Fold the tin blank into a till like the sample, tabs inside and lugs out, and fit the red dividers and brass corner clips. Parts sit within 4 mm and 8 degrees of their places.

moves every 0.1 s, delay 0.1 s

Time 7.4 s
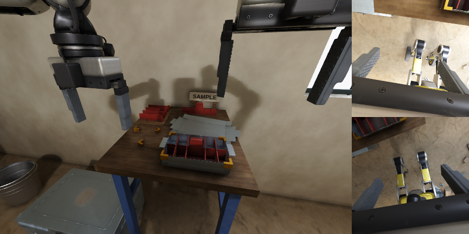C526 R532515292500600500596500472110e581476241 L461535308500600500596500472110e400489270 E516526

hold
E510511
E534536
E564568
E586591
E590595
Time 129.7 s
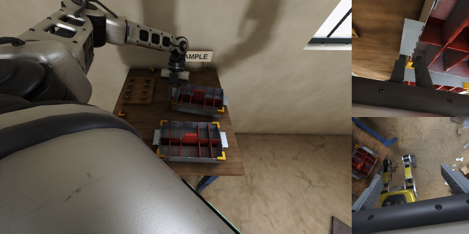C554 R589504249500600500574500433110e595475182 L497606347490587451598500479018e445530341 E542554

hold
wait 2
L499486502
L496474507502500500504
L488477526509498500500
L479489545516496500500
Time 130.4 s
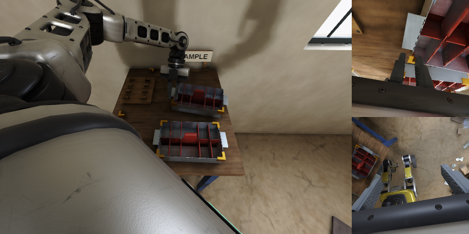C554 R589504249500600500574500433110e595475182 L496600349490588454598500479022e442527340 E542554

L473497557520495499500e484492495
L472501561521495499500e486493495
L472501562521494498500
L471501562521494498500
L471501562521494498500
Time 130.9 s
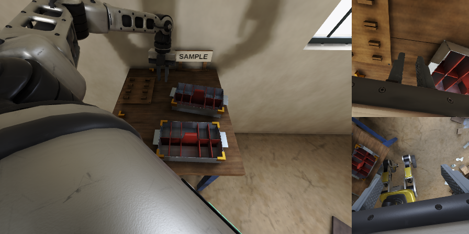C554 R589504249500600500574500433110e595475182 L483598376494598483599504488022e435525338 E542554

L472501562521494497500
L473501559521495497500
L475503554519495497500
L483511537513497498500
L492517520507498499500
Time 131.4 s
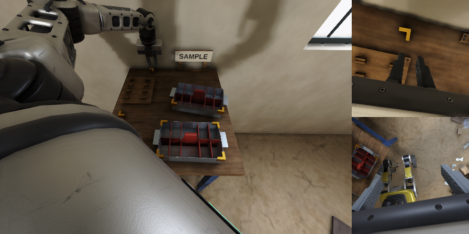C554 R589504249500600500574500433110e595475182 L468599408499598519600501500022e433527337 E542554

L498514508
L500506502502500500500
hold
hold
L501511500500499500500
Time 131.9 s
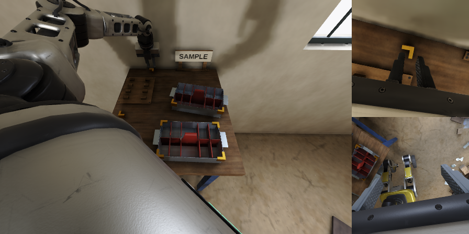C554 R589504249500600500574500433110e595475182 L466604413499597526600500501022e434529338 E542554

L502521500500498500500
L502525500500498500500e510507503
L500520500e509506504
L500512500
hold
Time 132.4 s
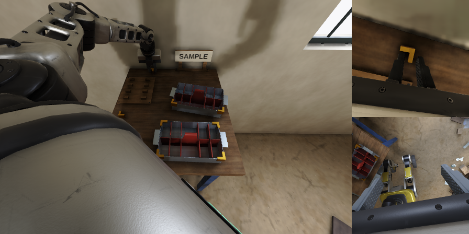C554 R589504249500600500574500433110e595475182 L467613413499597526600500504022e438532339 E542554

hold
L500500500500500500478
L500500500
hold
hold
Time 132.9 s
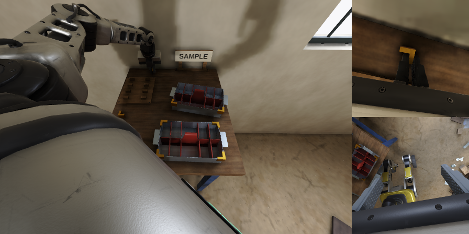C554 R589503249500600500574500433110e595475182 L467614413499597526600500504007e438532339 E542554

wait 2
L500486500
L502472499
L510461494
L521461487
L536473480
